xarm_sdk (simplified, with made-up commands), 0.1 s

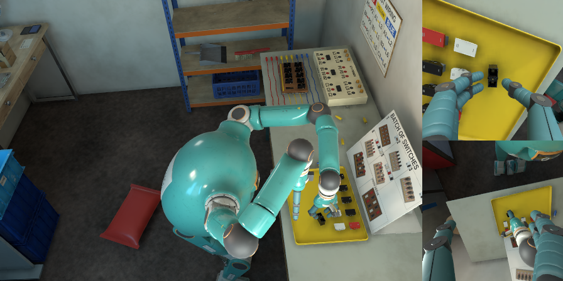R 319 -190 1153, 0 0 -100, 0 100 0, 126, tips 0 -75 146, 12 74 147, -12 74 147. L 435 -85 876, -1 0 -100, -90 -43 1, 31, tips 0 25 145, 12 -24 146, -12 -23 146. Base. Camera 272 -866 2188, -20 64 -74, 98 16 -12
right.set_servo_cartesian([319.4, -190.1, 1153.2, 180.0, 0.0, 180.0])
right.set_gripper_position(850)
right.move_thumb(0.0, -74.9, 145.6)
right.move_index(11.5, 73.6, 146.7)
right.move_middle(-11.5, 73.6, 146.7)
left.set_servo_cartesian([434.7, -85.4, 876.3, 179.5, 0.1, -64.7])
left.set_gripper_position(209)
left.move_thumb(0.0, 24.7, 145.3)
left.move_index(11.5, -23.6, 146.5)
left.move_middle(-11.5, -23.4, 146.0)
base.move(0.0, 0.0, 0.0)

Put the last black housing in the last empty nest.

right.set_servo_cartesian([319.5, -190.1, 1153.2, 180.0, 0.0, 180.0])
left.set_servo_cartesian([433.7, -85.1, 864.9, 179.5, 0.1, -64.7])
left.set_gripper_position(210)
left.move_thumb(0.0, 24.0, 145.2)
left.move_index(11.5, -23.3, 146.4)
left.move_middle(-11.5, -22.7, 145.9)
